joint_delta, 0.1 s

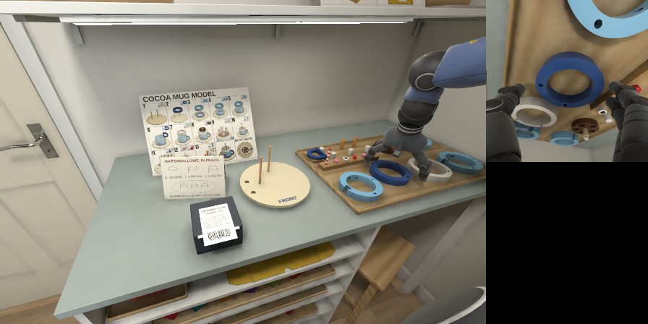R joints 14 123 -27 120 -66 0 94, 470 -793 55, 12 -35 -93, 95 32 0, 147, tips 0 -86 176, 15 84 178, -15 84 178. Torso joints 548. Base. Head -24 33. Camera 134 -45 483, 76 -34 -55, -41 -91 0

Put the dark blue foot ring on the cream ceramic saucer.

R498492493502506485502499t500500500i500500500m500500500 B500500500
